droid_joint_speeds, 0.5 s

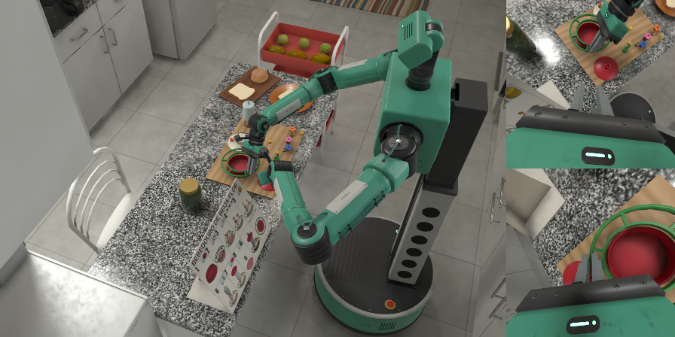R joints 52 18 -72 77 -106 58 -5, 616 49 65, 3 55 -84, 80 -52 -31, 6. L joints 79 62 -101 125 -119 42 20, 510 182 200, 35 -45 -82, -79 -62 1, 22. Torso joints 714. Base. Camera 212 1365 1647, 19 -63 -75, -96 -27 -1

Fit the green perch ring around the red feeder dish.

[-0.02, -0.01, 0.00, -0.04, 0.00, -0.02, -0.04, 1.00, 0.00, 0.00, 0.00, 0.00, 0.00, 0.00, 0.00, 0.80, 0.000, 0.000, 0.000, 0.000]
